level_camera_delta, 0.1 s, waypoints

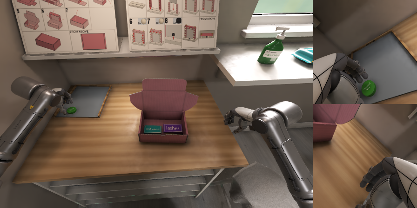R 369 551 395, 0 100 0, -31 0 95, 36, tips 14 25 134, 25 77 135, 7 77 135, -11 77 132. L -472 518 501, 1 100 -1, 22 -1 -97, 64, tips 12 -10 134, 25 -91 136, 7 -91 136, -11 -92 131. Base. Head 2 45. Camera 1372, 0 71 71, 100 0 0

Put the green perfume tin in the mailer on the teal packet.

R501500500500500500501t500500500i500501500m500501500r500500500 L485497505501498501501t500500500i500500500m500500500r500500500 B500500500 E501500
